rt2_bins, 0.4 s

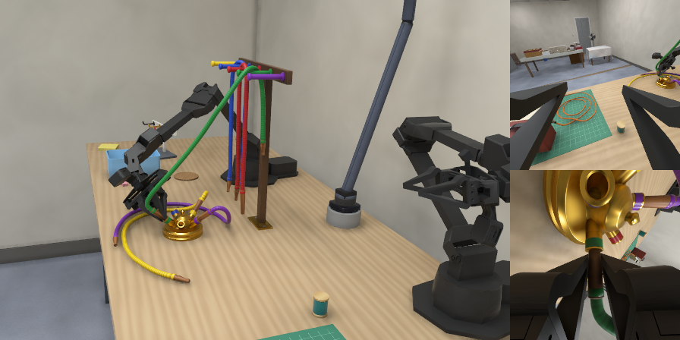R 517 -134 56, -14 80 -59, -56 42 71, 12. L 259 474 298, 90 -41 -13, -43 -89 -16, 66. Camera 893 1010 570, -48 -83 -30, -87 49 4

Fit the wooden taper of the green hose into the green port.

0 129 126 128 128 128 127 121 132 122 126 129 129 119 73
